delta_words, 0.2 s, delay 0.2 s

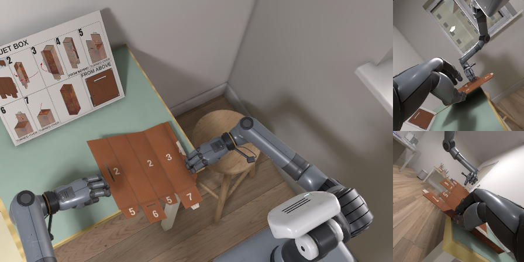R 189 1459 612, -52 82 -23, -70 -57 -43, 0, tips 18 44 121, 24 56 124, 6 57 124, -13 57 123. L -106 1335 460, 57 76 31, -68 65 -34, 28, tips 17 -24 123, 26 -69 125, 6 -69 124, -15 -69 121. Base. Camera 1482, 12 88 46, 99 -13 0

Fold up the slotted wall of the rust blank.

R down 1 tipaway 0t503519491i499484493m500497499r500498499 L right 8 down 14 away 3 tipaway 1 tipright 3 open 1t500500500i500500500m500500500r500500500 B500500500
